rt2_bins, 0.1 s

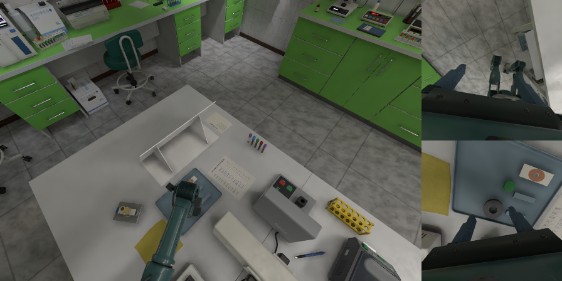R 443 -636 74, 0 1 -100, 93 -36 0, 72. L 326 243 313, 0 0 -100, 0 -100 0, 110. Base. Camera 257 -692 860, 55 -7 -84, -10 -99 1

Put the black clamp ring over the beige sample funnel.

0 128 126 127 127 128 131 87 128 128 128 128 128 128 0 128 128 128
